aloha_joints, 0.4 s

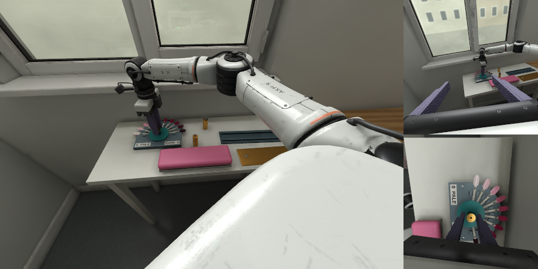R joints 94 21 -100 55 -82 85 -13, 608 -184 55, 0 0 -100, 73 -68 0, 35. L joints 26 53 48 143 -71 94 17, 327 237 367, 70 -64 -32, -67 -74 2, 128. Torso joints 275. Base. Head -40 45. Camera 133 -52 467, 55 -45 -71, -64 -77 0
[0.448, 0.917, 0.831, 2.504, -1.232, 1.638, 0.298, 1.00, 1.639, 0.361, -1.745, 0.959, -1.436, 1.483, -0.231, 0.28, 0.275, 0.000, 0.000, 0.000, -0.691, 0.783]

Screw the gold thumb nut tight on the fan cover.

[0.449, 0.917, 0.832, 2.505, -1.232, 1.638, 0.298, 1.00, 1.624, 0.368, -1.710, 0.963, -1.462, 1.496, -1.070, 0.28, 0.275, 0.000, 0.000, 0.000, -0.689, 0.782]
